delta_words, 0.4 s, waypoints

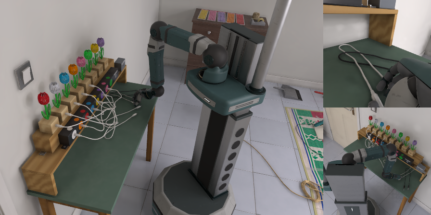R -109 1038 1450, -56 82 -11, -19 0 98, 13, tips 17 27 106, 17 65 108, 6 43 74. Base. Camera 1040, 4 59 81, 100 -7 0

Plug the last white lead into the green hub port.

R right 2 down 8 tipaway 0 close 7t500504500i500493500m500500500 B500500501
